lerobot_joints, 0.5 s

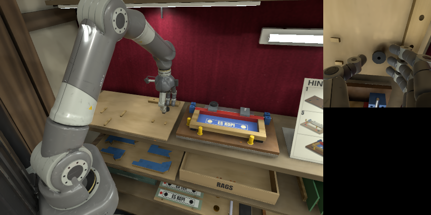R joints -20 29 12 96 -25 65 -26, 554 274 45, 0 0 -100, 74 67 0, 47, tips 0 -37 176, 30 35 178, 0 34 178, -30 34 178. Torso joints 628. Camera 116 -448 582, 42 73 -54, 85 -52 -5
{"j1.pos": -19.8, "j2.pos": 29.3, "j3.pos": 12.0, "j4.pos": 96.1, "j5.pos": -24.6, "j6.pos": 65.1, "j7.pos": -25.5, "grip.pos": 31, "thumb_x.pos": 0.0, "thumb_y.pos": -36.6, "thumb_z.pos": 175.8, "index_x.pos": 30.3, "index_y.pos": 34.5, "index_z.pos": 178.0, "middle_x.pos": 0.0, "middle_y.pos": 34.0, "middle_z.pos": 177.7, "ring_x.pos": -30.3, "ring_y.pos": 34.3, "ring_z.pos": 177.7, "t1.pos": 628.4}

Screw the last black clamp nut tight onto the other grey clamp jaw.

{"j1.pos": -19.8, "j2.pos": 29.9, "j3.pos": 11.9, "j4.pos": 96.9, "j5.pos": -24.3, "j6.pos": 63.3, "j7.pos": -24.7, "grip.pos": 31, "thumb_x.pos": 0.0, "thumb_y.pos": -34.7, "thumb_z.pos": 175.8, "index_x.pos": 30.3, "index_y.pos": 32.5, "index_z.pos": 178.0, "middle_x.pos": 0.0, "middle_y.pos": 32.6, "middle_z.pos": 177.7, "ring_x.pos": -30.3, "ring_y.pos": 32.8, "ring_z.pos": 177.7, "t1.pos": 628.4}
